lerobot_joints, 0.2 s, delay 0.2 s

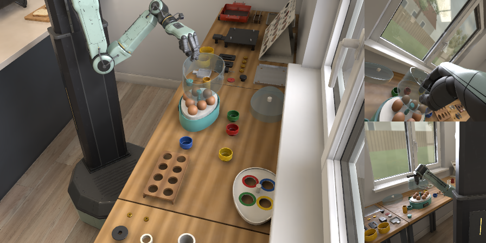R joints -78 -3 134 -59 -96 48, 351 328 255, 44 4 -90, 90 6 44, 2, tips 19 45 148, 31 66 150, 8 67 149, -14 51 68. Torso joints 728. Base. Camera 1420 -423 957, -65 42 -63, 55 83 -1
{"j1.pos": -78.1, "j2.pos": -3.2, "j3.pos": 133.9, "j4.pos": -59.5, "j5.pos": -96.3, "j6.pos": 47.5, "grip.pos": 2, "thumb_x.pos": 19.2, "thumb_y.pos": 45.0, "thumb_z.pos": 148.0, "index_x.pos": 30.5, "index_y.pos": 65.5, "index_z.pos": 150.0, "middle_x.pos": 7.9, "middle_y.pos": 66.5, "middle_z.pos": 149.2, "ring_x.pos": -13.6, "ring_y.pos": 50.6, "ring_z.pos": 67.7, "t1.pos": 727.7, "forward.pos": 0.0, "left.pos": 0.0, "turn_left.pos": 0.0}

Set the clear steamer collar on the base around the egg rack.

{"j1.pos": -82.0, "j2.pos": -6.9, "j3.pos": 130.1, "j4.pos": -61.0, "j5.pos": -95.6, "j6.pos": 55.6, "grip.pos": 0, "thumb_x.pos": 22.5, "thumb_y.pos": 68.3, "thumb_z.pos": 138.8, "index_x.pos": 27.6, "index_y.pos": 53.6, "index_z.pos": 145.3, "middle_x.pos": 7.1, "middle_y.pos": 56.1, "middle_z.pos": 143.8, "ring_x.pos": -13.6, "ring_y.pos": 50.7, "ring_z.pos": 67.6, "t1.pos": 727.9, "forward.pos": 0.2, "left.pos": 0.0, "turn_left.pos": 0.0}
